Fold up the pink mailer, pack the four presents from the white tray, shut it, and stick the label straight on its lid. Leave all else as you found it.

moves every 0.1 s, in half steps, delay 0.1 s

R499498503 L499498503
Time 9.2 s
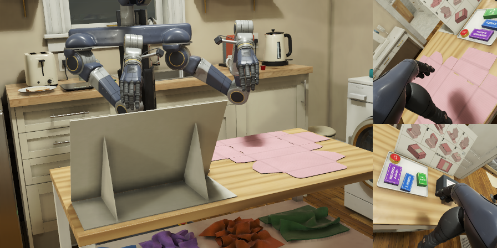C513 R451572657500600500498500400096t515488623i521606624m504606625r487607622l472604602e434587717 L549564676500600500502500600096t515512623i521394624m504394625r487393622l472396602e551580738

R482504503500490500500e498506507 L482506485500510500500e502496506
R457512505500476500500e498512518 L458516462500524500500e508488510
R440520505500466500500e498514524 L442524447500534500500e513478512
R438522506500462500500e501510521 L438526442500536500500e509482495
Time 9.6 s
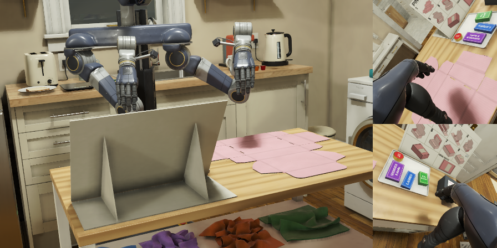C513 R443575658500600500513500401096t515488623i521606624m504606625r487607622l472604602e434589720 L542568669500600501518499598096t515512623i521394624m504394625r487393622l472396602e553577740

R438520506500464500500e505502513 L438528442498536501500e500496470
R438520506500464500500e509496507 L438528442498538501500
R438520506500462500500e513488500 L438526444498538501500
R438520506500462500500e514480491 L438526444498536501500
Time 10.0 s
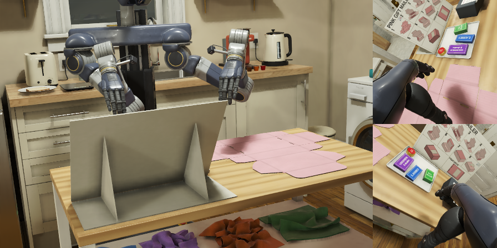C513 R432579658500600500537500407096t515488623i521606624m504606625r487607622l472604602e435589722 L531573657500600501541499591096t515512623i521394624m504394625r487393622l472396602e553576734

R438520506500464500500e516472481 L438526444498536501500
R438518504498464501500e533446479 L438526444497536499500
R438518504499464503500e550412475 L440526443497536499500
R438520506501464502500e547390461 L440526443500536500500
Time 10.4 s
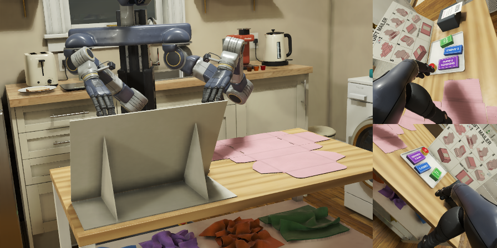C513 R418583659501600500561499421096t515488623i521606624m504606625r487607622l472604602e439582719 L517579644500600500565500576096t515512623i521394624m504394625r487393622l472396602e550576722

R439522508501462502500e530384448 L440526443500536500500
R438520506501462502500e506384436 L438526442498536501500
R438520506500462500500e489394431 L438526442498536501500
R438520506498462501500e472410431 L438526444498536501500
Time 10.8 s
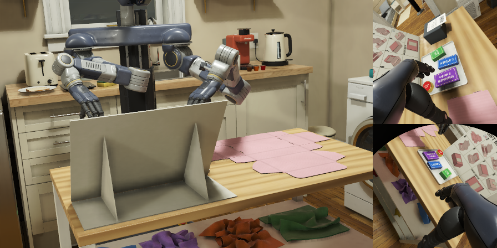C513 R406588660501600501580500440096t515488623i521606624m504606625r487607622l472604602e446557708 L505586631500600500583500556096t515512623i521394624m504394625r487393622l472396602e545574708

R440520505498462501500e460426434 L438526444498536501500
R440518505501462502500e449440434 L438526444497536499500
R438518506501462502500e441452441 L438524444499536498500
R438520506498462501500e439464446 L441524445500536500500e437468430
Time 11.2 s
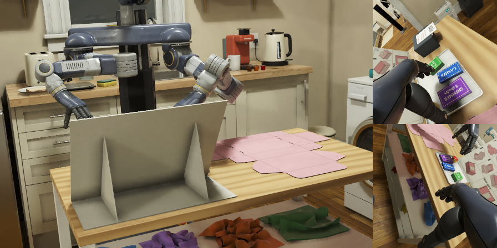C513 R393592661500600501594500465096t515488623i521606624m504606625r487607622l472604602e437540693 L492592618500600500595500530096t515512623i521394624m504394625r487393622l472396602e537569693

R453514505498474501500e456480463 L456518461498526501500
R478504504500488500500 L479506484
L496502501498502501500
hold
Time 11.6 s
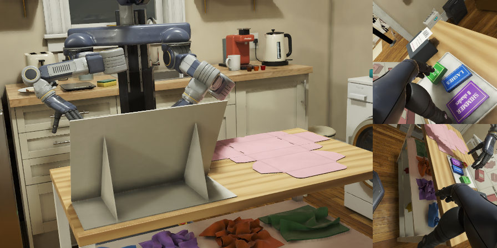C513 R385595661501600500598499481096t515488623i521606624m504606625r487607622l472604602e428535685 L484595611500600500599500515096t515512623i521394624m504394625r487393622l472396602e527564683

hold
hold
hold
R496500501
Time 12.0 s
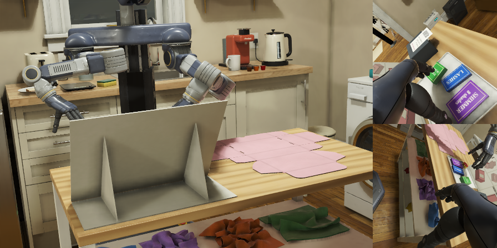C513 R385595661500600500598500481096t515488623i521606624m504606625r487607622l472604602e428535685 L484595611500600500599501515096t515512623i521394624m504394625r487393622l472396602e527564683

L499496503
hold
hold
hold
B500503502
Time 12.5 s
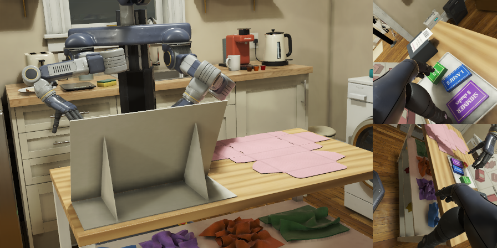C513 R385595661500600500598500481096t515488623i521606624m504606625r487607622l472604602e428535685 L484595611499600500599501515096t515512623i521394624m504394625r487393622l472396602e527564683

B500511508
B500522517
B499532525
B499542532
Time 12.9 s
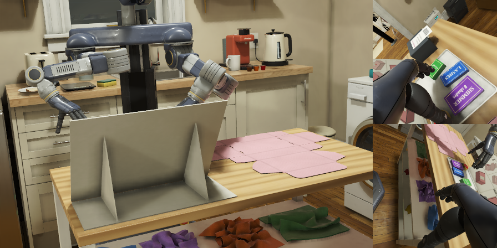C513 R391596660501600500599499483096t515488623i521606624m504606625r487607622l472604602e434535684 L491595612500600500598500518096t515512623i521394624m504394625r487393622l472396602e534564685

L506500504 B499550538
L501500504500500500500 B498556543
B497560546
B497562548
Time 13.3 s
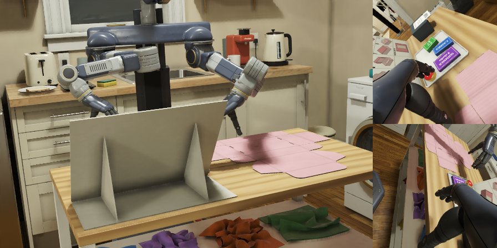C513 R425595656500600500600500494096t515488623i521606624m504606625r487607622l472604602e464535685 L530595620500600500596500529096t515512623i521394624m504394625r487393622l472396602e563564698

B497563549
B497562548
B498559545
B499554541
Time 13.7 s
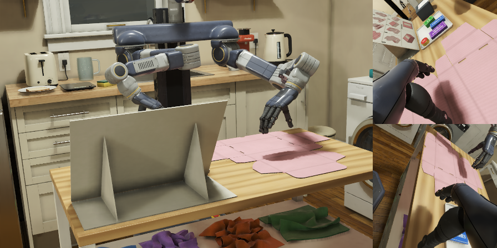C513 R468595657500600500600500509096t515488623i521606624m504606625r487607622l472604602e502535692 L578595637500600500591500542096t515512623i521394624m504394625r487393622l472396602e598564718

B499547536
B499538530
B499529523
B500519515
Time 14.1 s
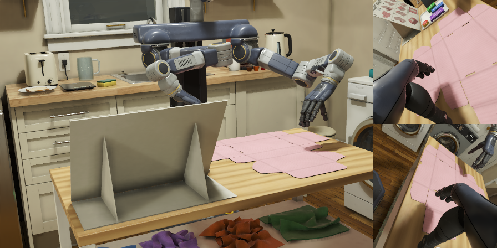C513 R503595663500600500598500521096t515488623i521606624m504606625r487607622l472604602e535536702 L614595656500600500585501553096t515512623i521394624m504394625r487393622l472396602e626564740

B500508506
hold
hold
hold
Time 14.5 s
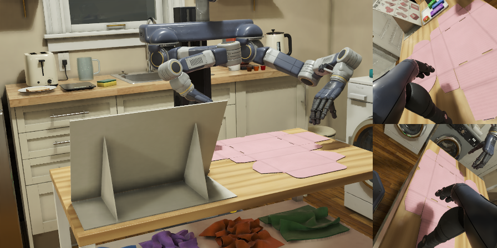C513 R508595664500600500597500523096t515488623i521606624m504606625r487607622l472604602e537536703 L619595659500600500584500555096t515512623i521394624m504394625r487393622l472396602e629564742

hold
hold
L499498503
hold
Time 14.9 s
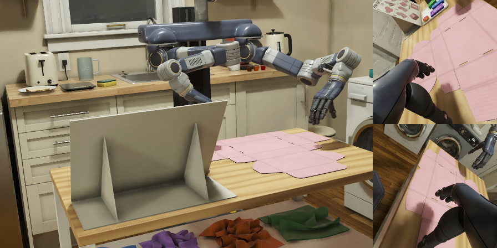C513 R508595664500600500597500523096t515488623i521606624m504606625r487607622l472604602e537535703 L619595659500600500584500555096t515512623i521394624m504394625r487393622l472396602e629564742

hold
Rt504502501i500502499
Rt531521502i501510496m500507499r500502499
Rt555551491i503526485m500518496r499512496l498504498
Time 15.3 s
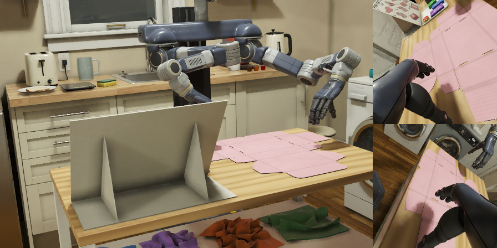C513 R508595664500600500597500523096t516488623i521606624m504606625r487607622l472604602e537535703 L619595659500600500584500555096t515512623i521394624m504394625r487393622l472396602e629564742

Rt554578471i505533477m500531489r497520491l494509493
Rt519588454i505527478m500537480r496532480l490515487
Rt489567461i503517483m501524485r496524482l491515485
Ri501508491m501511491
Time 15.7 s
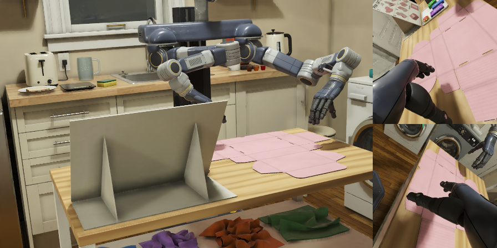C513 R508595664500600500597500523047t577579589i526637604m504645610r484635607l465614595e537535703 L619595659500600500584500554096t515512623i521394624m504394625r487393622l472396602e629564742

Rt488512494i499502498m500504496r499501499l497503496
Rt494497504i494482516m499485511r500492507l498502498
Rt493482511i491448528m499434519r502460520l501483511
Rt484468511i492421523m501401489r505416504l509444511
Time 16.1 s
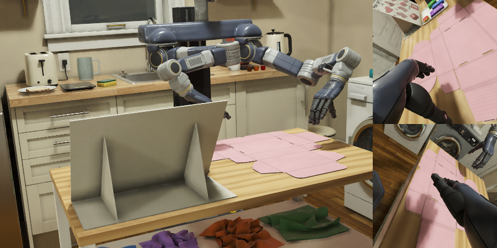C513 R508595664500600500597500523028t560600578i524637604m504648608r483639603l461618591e537535703 L619595659500600500584500554096t515512623i521394624m504394625r487393622l472396602e629564742

Rt473458503i496432509m502417460r507411462l515423484
Rt472462494m503461456r505445449l513442459
Rt479474494m501491479r502484464l510477460
Rt488488495i500496499l503498480
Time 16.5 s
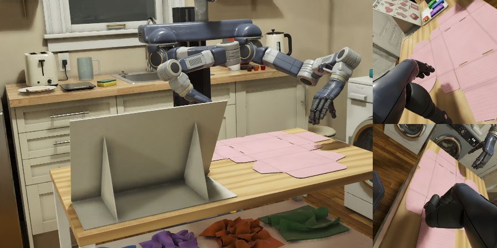C513 R508595664500600500597500523000t534558586i516556627m506545585r490541580l474541580e537536703 L619595659500600500584500554096t515512623i521394624m504394625r487393622l472396602e629564742

Rt496497499m500500494r500500495
Rt498498498i501495499 Lt503498501i500498499
Lt530479502i501490496m500493499r500498499
Lt555449491i503474485m500482496r499488496l498497498
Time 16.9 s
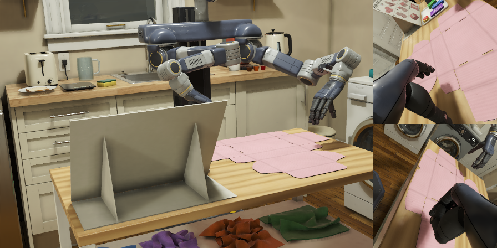C513 R508595664500600500597500523000t522546581i517552626m506544575r490541567l477539560e537535703 L619595659500600500584500554096t516512623i521394624m504394625r487393622l472396602e629564742

Rt499499500 Lt555422471i505467477m500469489r497480491l494491493
Lt520412454i505473478m500463480r496468480l490485487
Lt489433461i503483483m500476485l490483483
Li501492491m501489491r498486488l494489488
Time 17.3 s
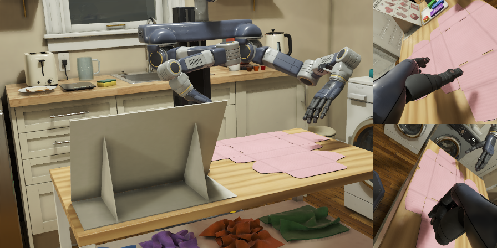C513 R508595664500600500597500523000t521544580i518547624m506544574r490541567l477539560e537535703 L619595659500600500584500555057t580435598i525365606m504361614r485371612l467389598e629564742

Lt489489494i499498498m501496496r499499499l498497496
Lt494503504i494518516m500515511r500506505l499498498
Lt492518511i491552528m499566519r502541520l501517511
Lt483532511i493579523m501599489r505585504l508556511
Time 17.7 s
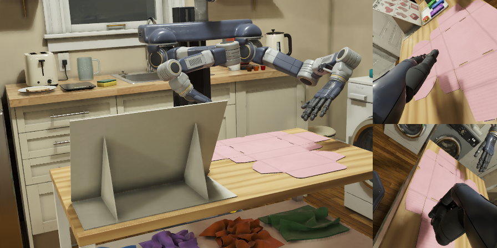C513 R508595664500600500597500523000t521544580i518547624m506544574r490541567l477539560e537535703 L619595659500600500584500555028t560401578i524363604m505352608r483360603l462381591e629564742

Lt473542503i496568509m502583460r506590463l515577484
Lt471538496m505539457r505555448l513558459
Lt479526493m502508479r502516464l510522460
Lt490511496i501506498m500501491
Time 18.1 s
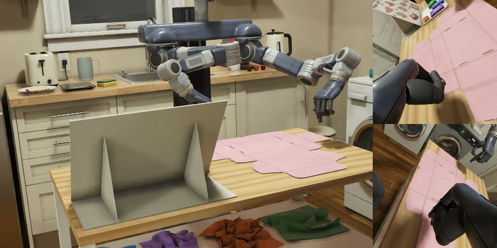C513 R508595664500600500597500523000t521544580i518547624m506544574r490541567l477539560e537535703 L619595659500600500584500555000t529448585i516446626m506456582r490459574l476461571e629564742

Lt497503498i501505499m500501494r500501495
R497518503e499496498 L497518503t498502498i501504499m500500496r500500496l500500498
R496556506e495486491 L498556505i500504499m500500498
R496580508e493504488 L498580505i500502499
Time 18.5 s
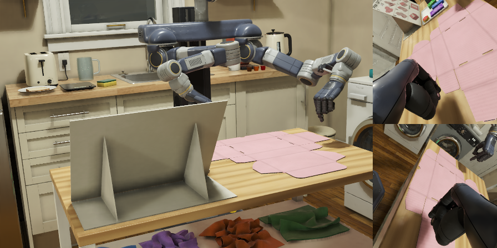C513 R508598664500600500597500523000t521544580i518547624m506544574r490541567l477539560e537534702 L619598659500600500584500554000t522455581i517451625m506456575r490460566l477461560e628567743

R498580507e496526489 L498582505
R498568505498502501500 L495568504
R497550503 L497550503
R501532502 L491532505
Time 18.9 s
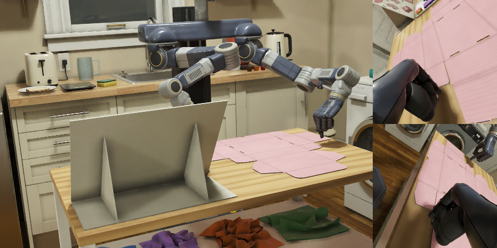C513 R508613665500600500597500522000t521544580i518547624m506544574r490541567l477539560e536539701 L619613660500600500584500555000t521456580i518454624m506456574r490460566l477461559e626572745

R511512496 L484510508i500498501
R521504492 L476500511i500498501
R524504491i499503501 L474500510
R522504474501504497500i499503501 L479502523i499497501
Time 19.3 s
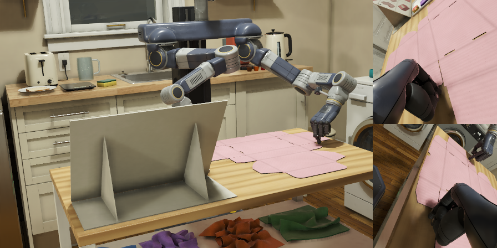C513 R510617664500600500598500522000t521544580i518544623m506544574r490541567l477539560e537541701 L616617661500600500584500555000t521456580i518454624m506456574r490460566l477461559e625575747

R519502442500516494500i499506502e482494470 L488502554499500503500i499496501
R516502417500524494500i499507502e474490459 L493502577496502506500
R519502409499528492500i498508503e471496457 L491502585496502508500
R528504410499528492500i498508503e474496465 L482502582498500507500
